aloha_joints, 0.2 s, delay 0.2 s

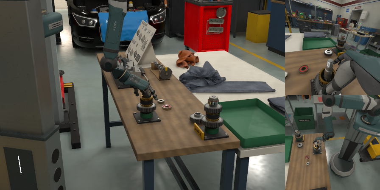R joints 72 78 114 -59 45, 236 -432 117, 49 -15 -86, -28 -96 0, 59, tips 15 -4 125, 15 97 126, 6 44 74. Torso joints 974. Base. Camera -1202 -833 698, 90 26 -36, 27 -96 -2
[1.259, 1.360, 1.988, -1.025, 0.784, 0.61, 0.015, -0.004, 0.125, 0.015, 0.097, 0.126, 0.006, 0.044, 0.074, 0.974, 0.000, 0.000, 0.000]

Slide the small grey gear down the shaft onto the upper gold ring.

[1.365, 1.304, 2.007, -0.997, 0.804, 0.61, 0.015, -0.003, 0.125, 0.015, 0.098, 0.126, 0.006, 0.044, 0.074, 0.974, 0.000, 0.000, 0.000]
